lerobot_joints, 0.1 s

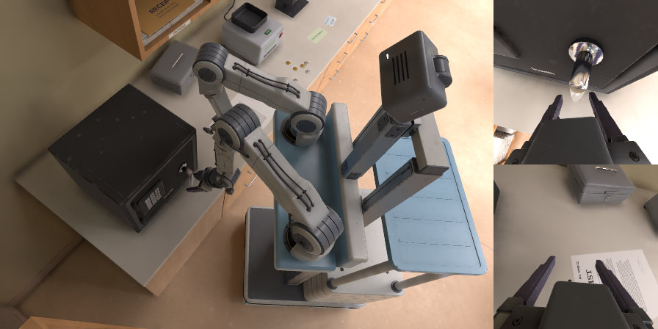R joints 10 65 139 37 -58 1, 580 -364 75, 31 -57 -76, -69 -68 23, 80. L joints -42 61 125 17 -40 12, 638 -80 72, 53 -22 -82, -27 -96 9, 52. Torso joints 896. Camera 548 438 1235, -9 -47 -88, -99 -3 12
{"right_j1.pos": 10.4, "right_j2.pos": 65.1, "right_j3.pos": 138.6, "right_j4.pos": 36.5, "right_j5.pos": -57.6, "right_j6.pos": 1.1, "right_grip.pos": 100, "left_j1.pos": -42.4, "left_j2.pos": 60.8, "left_j3.pos": 124.6, "left_j4.pos": 17.3, "left_j5.pos": -39.9, "left_j6.pos": 11.6, "left_grip.pos": 65, "t1.pos": 895.8}

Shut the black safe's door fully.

{"right_j1.pos": 10.6, "right_j2.pos": 65.1, "right_j3.pos": 138.7, "right_j4.pos": 36.3, "right_j5.pos": -57.7, "right_j6.pos": 1.2, "right_grip.pos": 100, "left_j1.pos": -44.4, "left_j2.pos": 56.8, "left_j3.pos": 131.9, "left_j4.pos": 17.7, "left_j5.pos": -43.0, "left_j6.pos": 13.5, "left_grip.pos": 65, "t1.pos": 895.8}
